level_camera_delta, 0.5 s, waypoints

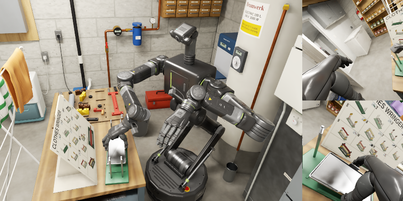R -153 801 810, -2 100 -2, -99 -2 -13, 85, tips 15 -3 124, 24 96 126, 6 97 125, -10 43 56, -22 42 51. L 85 608 663, -22 94 -27, 59 35 73, 96, tips 15 12 123, 21 -106 124, 4 -106 125, -13 -107 122, -28 -104 102. Base. Camera 881, 2 54 84, 100 -3 0

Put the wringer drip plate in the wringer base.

R500546500499501501485t501524501i499485501m500489500r500499500l500500500 L500500500 B500500500
